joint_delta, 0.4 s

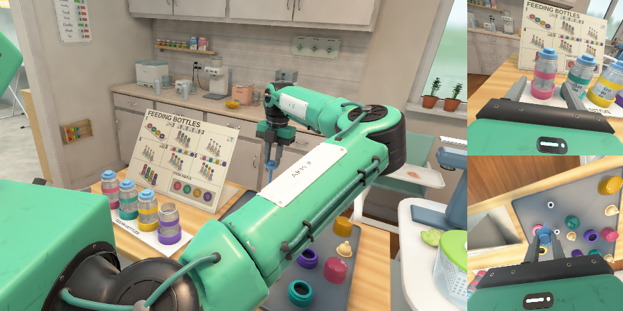R joints 118 42 -119 75 -68 87 -129, 690 -354 209, 1 -1 -100, -41 -91 0, 24. L joints 38 63 -70 131 147 41 92, 555 187 72, 91 -41 -9, -41 -91 -1, 76. Torso joints 617. Base. Camera -109 -344 585, 90 13 -42, 17 -98 6

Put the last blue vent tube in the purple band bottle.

R544493510643521490640495 L501500500500501500499500
